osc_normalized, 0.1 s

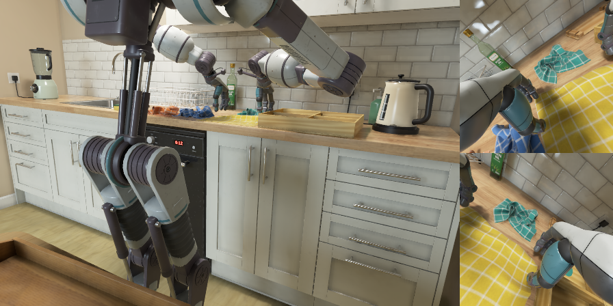R 713 -70 963, 0 -1 -100, 100 -1 0, 57, tips 22 19 153, 30 97 155, 6 97 154. L 718 176 963, 1 1 -100, -100 0 -1, 56, tips 21 -20 153, 30 -96 155, 6 -97 155. Base. Camera -654 -606 1128, 86 45 -25, 47 -88 3

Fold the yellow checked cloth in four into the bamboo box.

[-0.058, 0.000, -0.017, 0.001, -0.007, -0.001, 0.07, 0.001, -0.020, 0.003, 0.000, 0.012, 0.003, 0.000, 0.000, 0.000, -0.061, 0.004, -0.018, 0.000, 0.000, 0.000, 0.07, 0.000, 0.021, 0.003, 0.000, 0.000, 0.000, 0.000, 0.000, 0.000, 0.000, 0.000, 0.000]
